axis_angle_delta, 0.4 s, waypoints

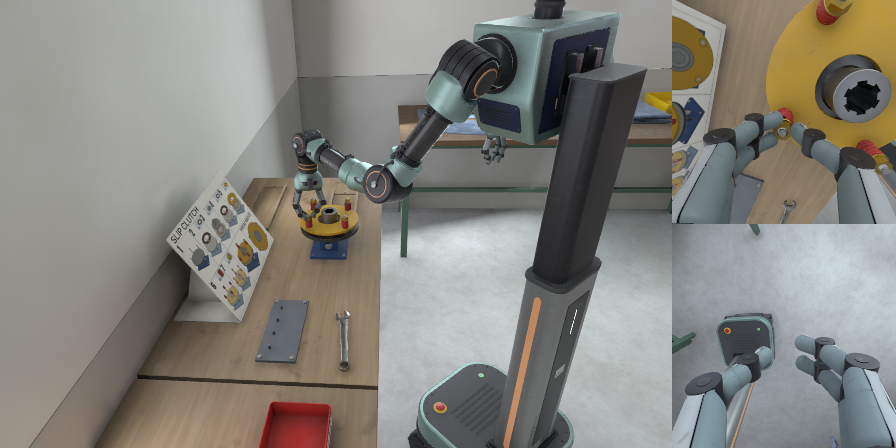R 363 -322 1040, 0 0 -100, 0 -100 0, 22, tips 0 -20 145, 12 19 146, -12 19 147. L 527 374 1000, 2 6 -100, -42 -91 -6, 9, tips 0 15 145, 12 -9 147, -12 -13 146. Base. Camera -561 1053 1699, 70 -51 -50, -60 -80 -4

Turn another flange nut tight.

right position: 0.0 0.0 0.0; rotation: -0.49 -0.87 0.06 0.1; gripper: 2.2; thumb: 0.0 0.0 0.0; index: 0.0 -0.1 -0.1; middle: 0.0 0.0 0.0
left position: -0.3 0.2 -0.1; rotation: -0.01 0.01 -1.00 53.9; gripper: 0.0; thumb: 0.0 -1.1 -0.4; index: 0.0 1.1 -0.4; middle: 0.0 0.9 -0.3
base: 0.0 0.0 0.0
